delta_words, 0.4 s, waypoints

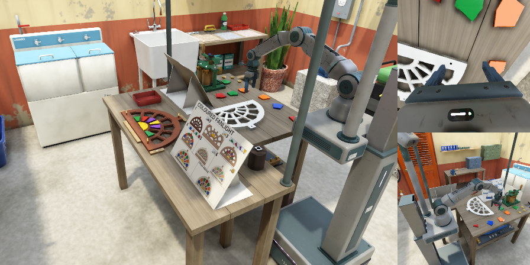R 357 774 1807, 0 100 0, 60 0 80, 89. Base. Camera 870, 1 53 85, 100 -3 0

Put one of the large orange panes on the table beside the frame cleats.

R right 105 down 29 away 61 cw 21 B500500500
